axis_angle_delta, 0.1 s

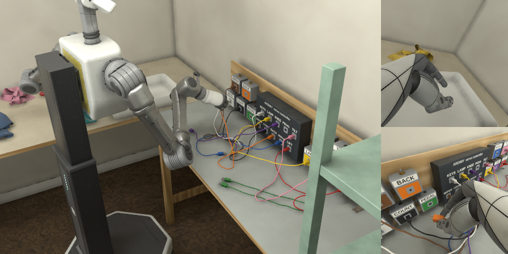R 588 -133 965, 54 33 -77, 52 -85 0, 1, tips 17 38 133, 18 61 135, 7 48 68, -11 47 60. L 381 422 980, 83 -22 -51, -26 -97 0, 13, tips 15 -30 134, 16 -71 135, 7 -47 80, -11 -43 71. Base. Camera -466 -1555 1916, 45 73 -52, 84 -54 -4

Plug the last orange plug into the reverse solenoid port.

right position: 1.7 0.8 0.6; rotation: -0.04 0.04 -1.00 10.0; gripper: 0.0; thumb: 0.5 3.5 -1.7; index: 0.7 -3.4 -1.9; middle: 0.0 0.0 0.1; ring: 0.0 0.0 0.0
left position: 0.0 0.0 0.0; rotation: -0.11 -0.80 -0.58 0.1; gripper: 1.3; thumb: 0.0 0.0 0.0; index: 0.0 0.1 0.0; middle: -0.1 0.0 0.0; ring: 0.0 0.0 -0.1
base: 0.0 0.0 0.0
